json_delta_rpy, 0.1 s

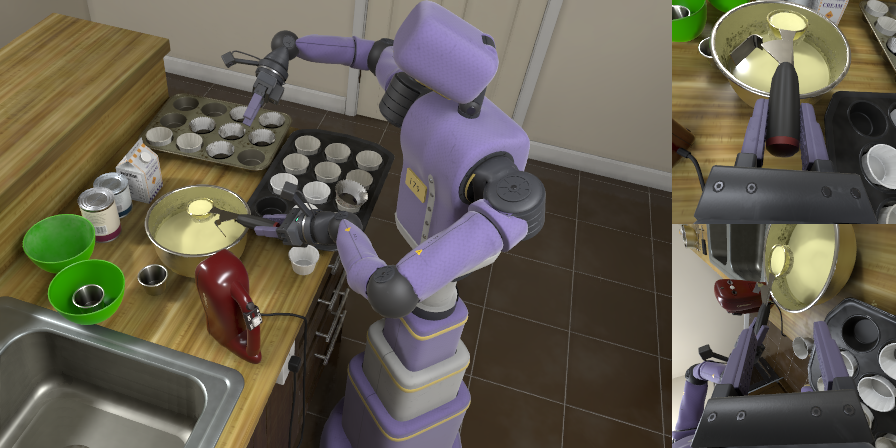R 275 -389 249, 68 47 -56, -19 -62 -76, 49. L 332 -164 150, 61 -71 -35, -76 -65 0, 25. Camera 669 675 1042, -37 -62 -70, -89 46 6

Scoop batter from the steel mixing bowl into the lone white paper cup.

{"left": {"position": {"x": -6.6, "y": 9.0, "z": -0.4}, "rotation": {"roll": 0.0, "pitch": -0.2, "yaw": -1.4}, "grip": 0.00}}
